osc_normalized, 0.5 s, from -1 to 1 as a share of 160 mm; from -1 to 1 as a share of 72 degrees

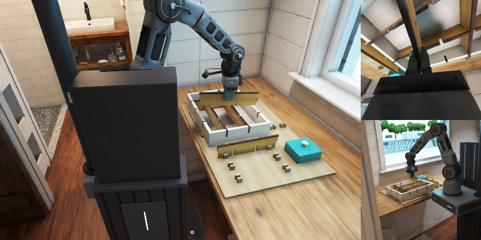R 230 -337 150, 0 0 -100, 100 -10 0, 6. Base. Camera -661 -101 645, 83 -3 -56, -5 -100 -3

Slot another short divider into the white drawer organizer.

[0.274, 0.044, -0.098, 0.004, -0.001, 0.186, 1.00, 0.000, 0.000, 0.000]
